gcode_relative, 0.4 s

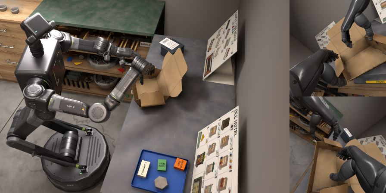R 561 -14 150, 0 2 -100, 28 96 2, 64, tips 15 7 125, 21 86 126, 4 86 125, -12 86 122, -27 89 109. L 489 98 142, 31 -1 -95, -94 -13 -31, 80, tips 15 1 125, 21 -94 125, 4 -94 125, -13 -95 122, -28 -95 107. Base. Camera 577 -1129 1250, -1 66 -75, 100 -1 -2

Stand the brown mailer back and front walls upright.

T1 G91 G1 X0.9 Y-1.1 Z-0.5 A0.0 B0.0 C0.0 S63.3
T2 G91 G1 X0.9 Y-1.1 Z-0.3 A0.0 B0.0 C0.0 S79.7
M100 (base) 29.0 -66.7 8.8
